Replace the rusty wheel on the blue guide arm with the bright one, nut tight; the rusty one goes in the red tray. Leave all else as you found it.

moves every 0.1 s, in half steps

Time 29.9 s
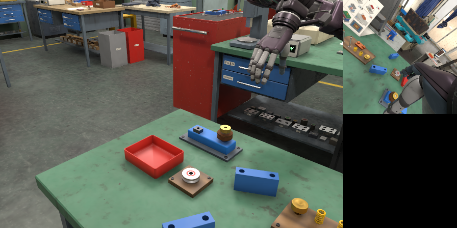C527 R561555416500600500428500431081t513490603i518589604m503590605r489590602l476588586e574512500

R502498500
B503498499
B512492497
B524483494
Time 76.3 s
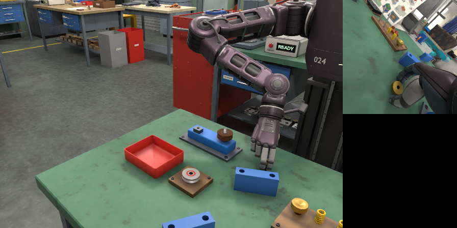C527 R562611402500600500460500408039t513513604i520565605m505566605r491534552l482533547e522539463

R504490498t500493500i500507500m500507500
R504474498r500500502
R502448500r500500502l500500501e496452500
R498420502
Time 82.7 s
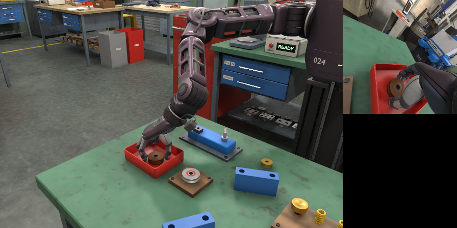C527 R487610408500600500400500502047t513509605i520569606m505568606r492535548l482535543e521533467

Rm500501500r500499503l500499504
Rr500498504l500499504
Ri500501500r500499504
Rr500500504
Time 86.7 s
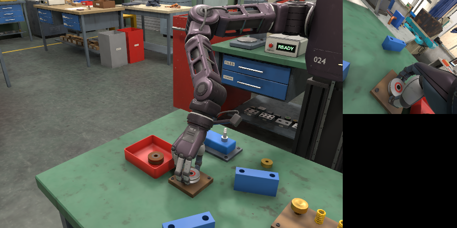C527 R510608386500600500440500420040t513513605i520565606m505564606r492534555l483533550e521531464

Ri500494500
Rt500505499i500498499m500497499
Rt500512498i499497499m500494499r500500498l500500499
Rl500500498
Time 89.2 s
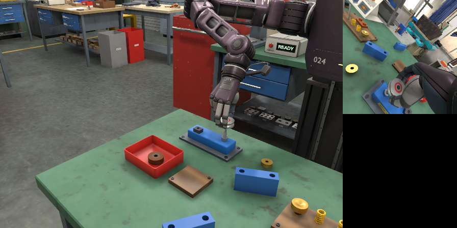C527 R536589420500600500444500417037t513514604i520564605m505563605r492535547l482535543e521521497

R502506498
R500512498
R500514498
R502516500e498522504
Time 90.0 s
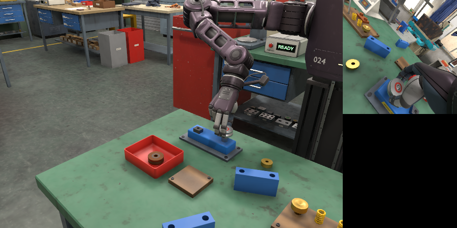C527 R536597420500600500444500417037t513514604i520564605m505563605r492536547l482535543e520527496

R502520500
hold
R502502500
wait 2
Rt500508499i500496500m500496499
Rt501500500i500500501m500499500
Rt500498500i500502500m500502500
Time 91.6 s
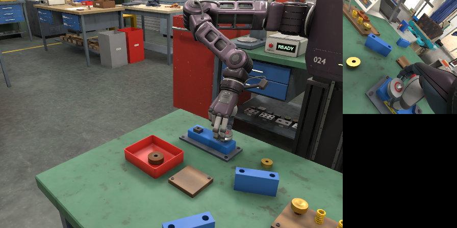C527 R536599420500600500444500417049t512508604i520570605m505570605r492533554l482533547e520529496

R502482500l500500501
R506466496l500500501
R512452491l500500501
R529450480t500503500i499499500m500499500l501500502
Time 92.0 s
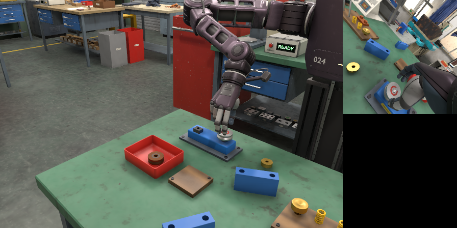C527 R537593420500600500444500417049t512508604i520570605m505570605r492534555l482533548e520526496

R548464467t501508500i499496500m500497500r500500499l501500501
R569482452t500503500i500499500m500499500r500501500l500500501e495486410
R585498439t500507499i500496500m500496499r500500499l500500499e499492380
R587510437t500502500i500498500m500499500r500500501l500500501e511490367
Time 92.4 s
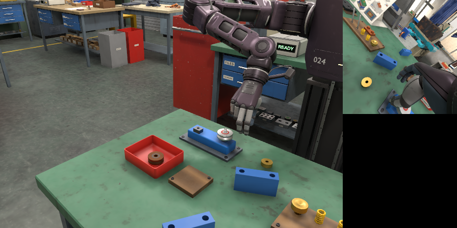C527 R551589409500600500444500417039t513515604i520566605m505567605r492534555l482533549e520523480

R581522443t500507499i500495500m500496500r500500499l500500499e523486369
R562536459t500498500i500500501m500499500r500500501l500500501e524496394
R539552474i500501500e516522431
R517554489
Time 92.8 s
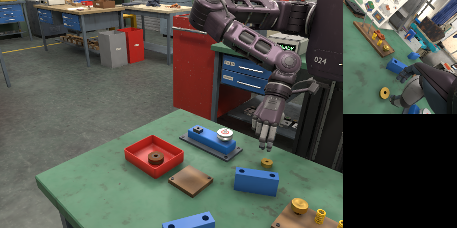C527 R561597402500600500444500417038t513515604i520565605m505565605r492534556l482533550e524523458

R506540498m501500501
R502524500
R502512500
R504506500
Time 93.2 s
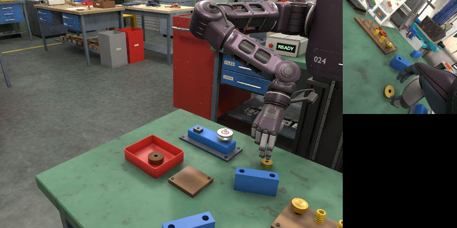C527 R561602402500600500444500417039t513514604i520566605m506565606r492534556l482533550e524528457

hold
hold
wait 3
R502506498
R502514498
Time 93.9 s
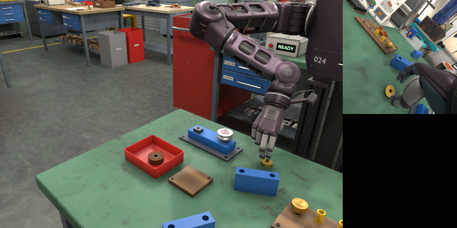C527 R562602402500600500444500417039t513514604i520566605m506565606r492534556l482533550e524529456

R502524500
R502530500
R502532500
R504530500t500504500i500495500m500494499
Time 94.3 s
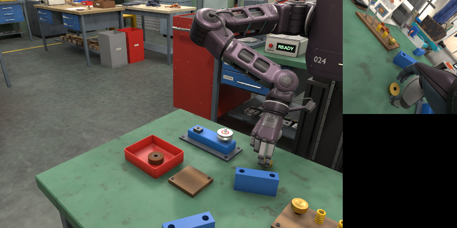C527 R561608402500600500445500417039t513514604i520566605m506565606r492534556l482533550e524533456

R502522500
R502514500t500504501m500495500
Rt500504500i500496500m500496500
Rt500504500i500496500m500496500
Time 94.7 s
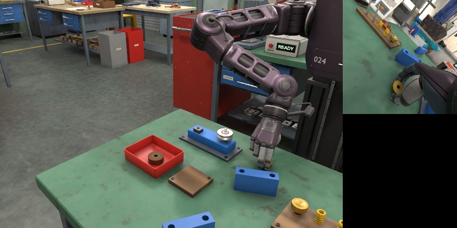C527 R562611402500600500444500417029t513518605i520560605m506559605r492534556l482533550e524536456

Rt500504500i500496500m500495500
Rt500499500i500496500m499500500
Rt500502500i501500500m499499500
Rt500509498i500498499m500497498r500500498l500500499
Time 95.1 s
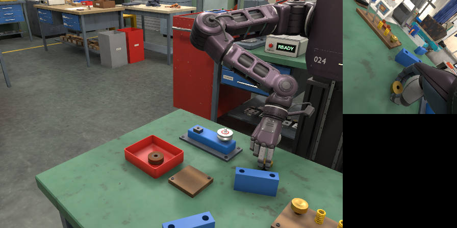C527 R562611402500600500444500417026t513518605i520557605m505557605r492534556l482533550e524536456

Rt501515497i499496499m500494498l501500498
Rt501515496i499494498m500493497r500500497
Rt501515496i499492498m500492497l501500498
R500490500r500500498l500500498
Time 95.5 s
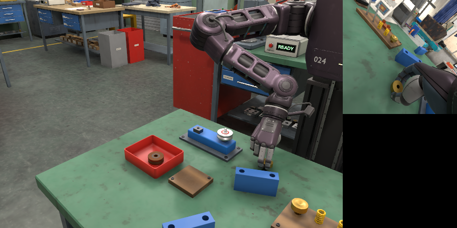C527 R562611402500600500444500417023t513521604i520558605m505557605r492534553l483533548e524536456

R498476502r500500498l500500498
R494452504r500500498l500500498
R488424509
R479412515500498500500m499492498r500500498l500500498
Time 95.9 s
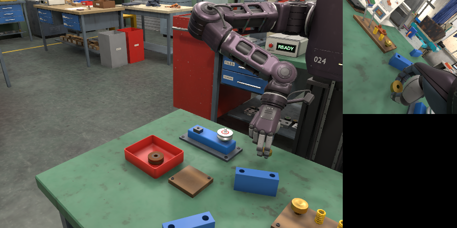C527 R560603403500600500444500417023t513521604i520557605m506556605r492534551l482533546e523529459

R467414524500492500500
R454438537500486500500r500500498l500501498e489436593
R437464548500480500500e487466625
R427486554500476500500e492506643
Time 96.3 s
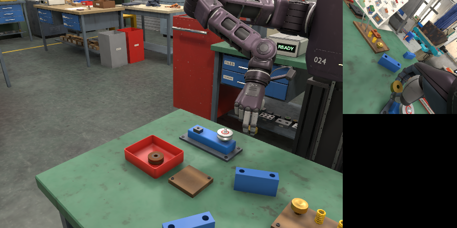C527 R549589411500600500454500411023t513521604i520557605m505556605r492533549l482534543e521517477

R423496554500474500500r500501499l500501499e502528640
R432498546500476502500e509532620
R454498533500482502500e511520582
R475500517e508512542
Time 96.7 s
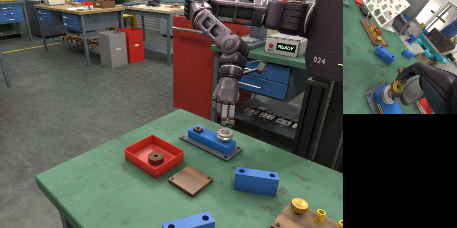C527 R537589420500600499467499406023t513521604i520557605m505556605r492534548l482535543e521522500

R490500507502496500500t502514496r499501499
hold
hold
hold
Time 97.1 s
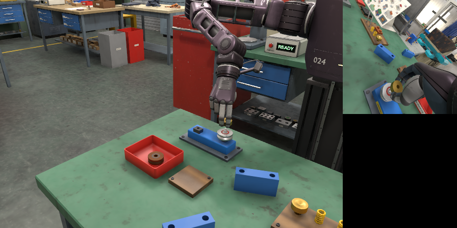C527 R536589420500600500468500405023t514521604i520557605m505556605r491535547l482535543e522522502

R502502500
R502506500
R502512500
R502516500
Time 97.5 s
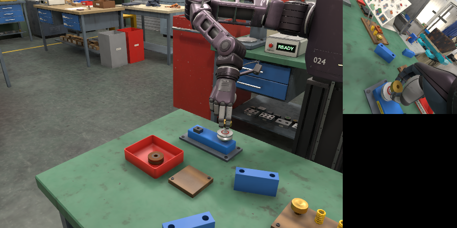C527 R536590420500600500468500405023t514521604i520557605m505556605r491535547l482535543e522523502

R502516500
R502514500
R502510500t500514496r500501500
R502508500
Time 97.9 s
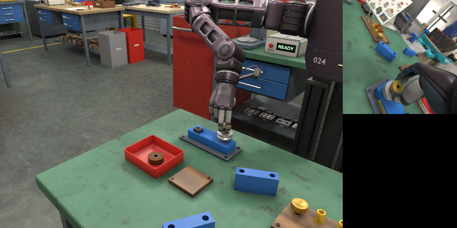C527 R536594420500600500468500405023t513521604i520558605m505556605r491536547l482535543e522525502

hold
hold
R502500500500526500500
R502502500500554500500
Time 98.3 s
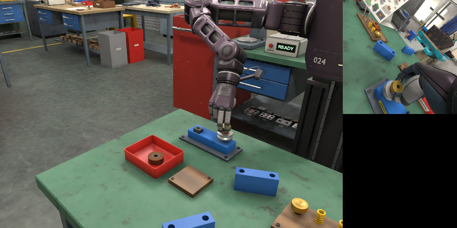C527 R536594420500600500458500409023t513521604i520557605m505556605r491536547l482535543e521526501

R504502500500586500500e489522443
R504500498500604500500e487496405
R506502498502610500500e498436356
R504502498502606500500e523386330
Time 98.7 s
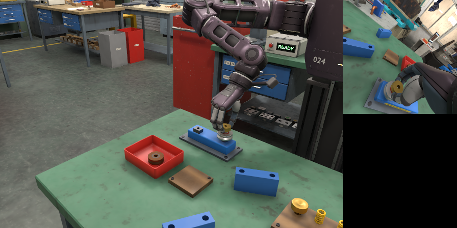C527 R536594420501600499414501448023t511521604i520557605m505557605r491536547l482535543e519524484

R500500500502608502500e547380331
R500500500502614502500e560410352
R500500500502618502500e565434376
R500500502502622500500e568448396
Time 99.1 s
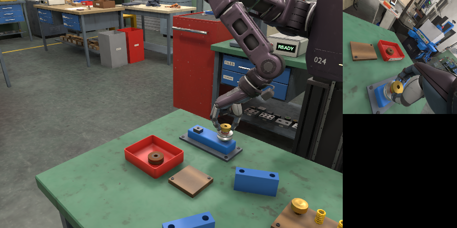C527 R536594420500600500405500531023t511521604i520556605m505556605r491536547l482535543e530505455

R500500500502622500500t504515496i499494499e546478429
R500500498500624500500
R500500500500622500500e501524482
R500500500500622500500e499520488
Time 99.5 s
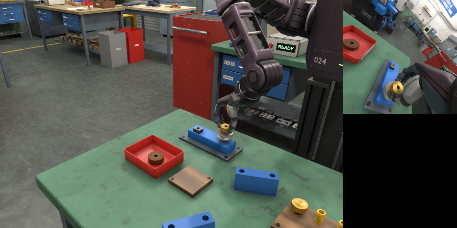C527 R536594420500600500460500591023t512520604i520556605m505555605r491536547l482535543e535504445

R500500498500622500500e498514494
R500500498500620500500
R500500500500620500500e479518523
R500500500498622500500
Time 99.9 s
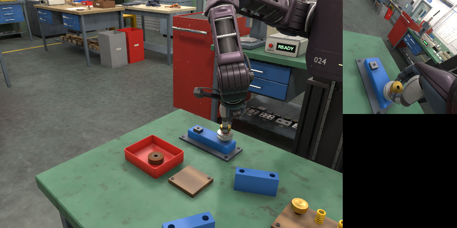C527 R536594420500600501530500595023t512520604i520556605m505555605r491536547l482535543e533507446

R498500500498622500500
R498500500498622500500e458522574
R498500500498622500500e451536599
R500500500498624500500e451546623
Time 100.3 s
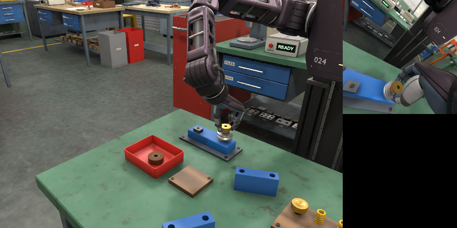C527 R536594420499600500594500533023t512521604i520557605m505556605r491536547l482535543e526512459

R498500502498624500500e459552632
R498500502498622500500e473550634
R500500502498622500500e487538627
R500500502498622500500t504514497e500518614
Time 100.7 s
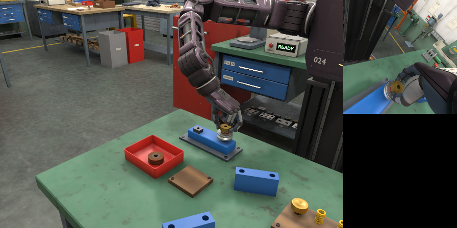C527 R536594420499600501593501463023t512521604i520557605m505556605r491536547l482535543e520520484

R500498502498606500500t502507499i499497499m500496499e507508590
R502498502498582498500t500499500i500499500m500499500e508508566
R502498500498550500500t500497500i500502500m500502500e504512542
R502498500498524500500t500495500i500504500m500504500
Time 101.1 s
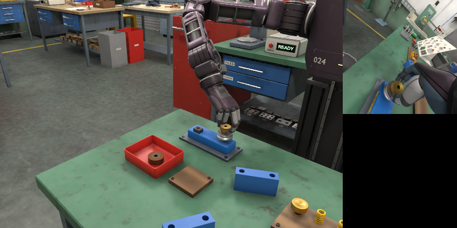C527 R536594420500600500556500417027t511519604i520559605m505559606r491536547l482535543e521522497

R502500498498492500500t501495500i500506500m500506499r500500501l500499502
R502500498500460500500t501497500i500504500m500506499r500499503
R502500498500428502500m500503500l500498505
R502498498500402502500r500499505l500500503
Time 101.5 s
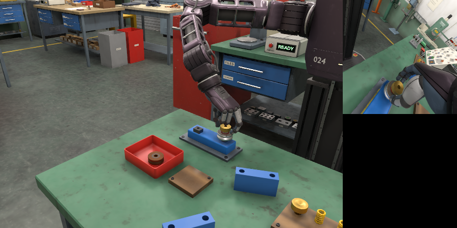C527 R536594420500600500579500439036t512515604i520564605m505565605r492535550l482533546e520525495

R502498498500388500500m500499500l500500502
R502498498500380500500r500500503l501500501e498502400
R504500498500378500500l501500501e506478390
R504500498500380500500r500500502l500500501e519446379
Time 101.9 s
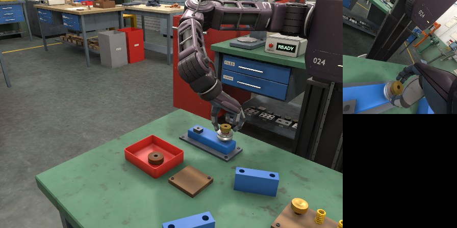C527 R536594420500600499599500516036t512515604i520564605m505564605r492535554l482533548e520526476

R504498500500380500500l500500501e537418370
R500498500500380502500l500500501e555410371
R498496500500378502500r500499501e564420384
R500498502500380502500l500500501e557444413
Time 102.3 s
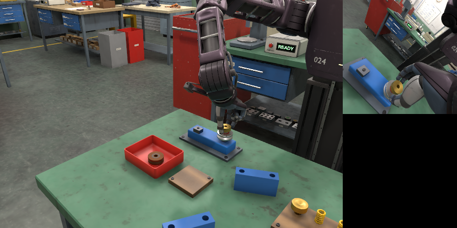C527 R536594420501600500555500584036t512515604i520564605m505564605r492534555l482533549e529511452

R502498502500380502500
R502498502500380502500
R502498500500380500500
R502498500500380500500e527466482
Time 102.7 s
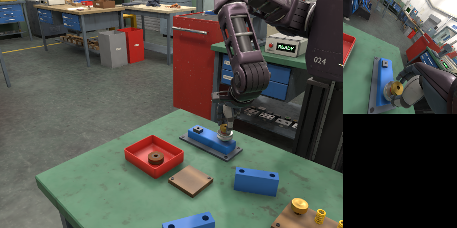C527 R536594420501600500475500597036t512515604i520564605m505564605r492534556l482533550e536504443

R504500498500382500500
R504500500500382502500e510470507
R502498500500380500500
R502498500500380500500e480488541
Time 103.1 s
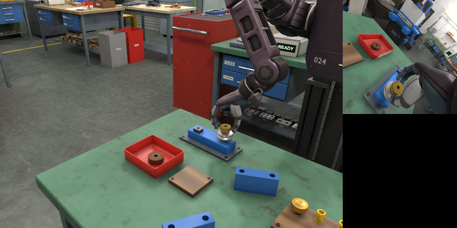C527 R536594420500600501412500547036t512515604i520564605m505564605r492534556l482533550e539498444

R502498500500382500500e467498558
R502500498498382500500
R502500498498382500500e449514597
R504498498498380500500e439536630
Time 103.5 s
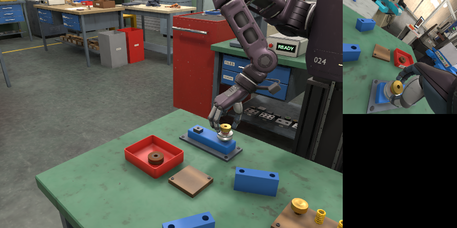C527 R536594420501600501406501467036t512515604i520564605m505564605r492534556l482533550e531498458

R502500500498380500500e442550653
R498500500498382500500t500501500i500499500m501499500e462548654
R498498498498396500500t500505500i500495500m501495500e481540627
R500498498498420500500m500495500e491528593
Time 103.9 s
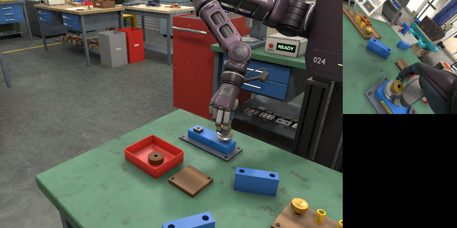C527 R536594420500600501454501411030t512518604i520561605m506561605r492534556l482533550e523507485

R500498496498450500500i500495500m500495500e497518550
Rt500503500i500495500
Rt500503500i500495500m500501500
Rt500502500i500499500m500499500e498508508
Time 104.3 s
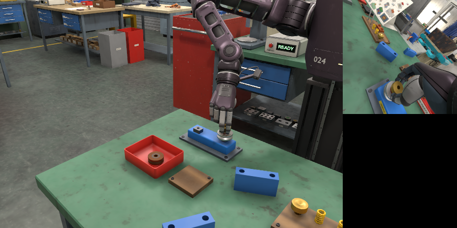C527 R536594420500600500468500405026t512519604i520557606m505559605r492534556l482533550e523509491

Rt501508499i499497499m500496499r500500498l501500499
Rt501513497i499494498m500493498l501500498
Rt501509497i499495498m500495498r500500497
R502500500500506500500t501511497i499493498m500494498l501500498
R502500500500528500500r500500498l500500498e493530510
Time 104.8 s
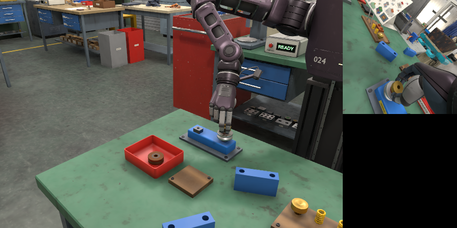C527 R536594420500600500467500406024t513521604i520557605m506557605r492533553l482533547e522510492

R502500498500556500500r500500498e486562505
R500500500500586500500t501512498r500500498l500500498e485572477
R500500500502606500500r500500498e488540429
R504500500502618500500t502514497i499493499m499493498r500500498l500501498e503480374
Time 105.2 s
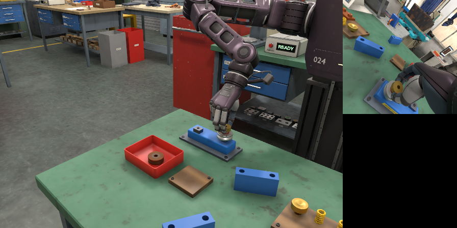C527 R536594420501600500424501435024t512521604i520557605m506557605r492533550l482533545e520521487

R504500500502620502500t502515496i499492498m499492498r500500498e531420334
R502500500502620504500i499491498r500501498e555404335
R500498502502622504500l500501499e570416356
R500498504502622502500e568442388
